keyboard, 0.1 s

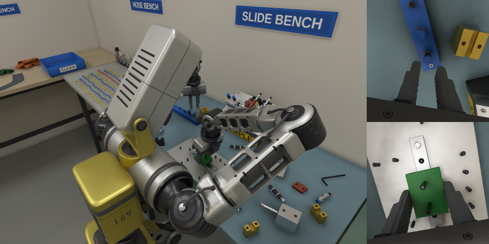R 42 608 659, -16 97 20, 78 1 63, 44. L 20 563 987, 0 100 0, 99 0 17, 22. Base. Camera 659, -3 55 83, 100 6 0

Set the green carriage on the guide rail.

R> f2 x10
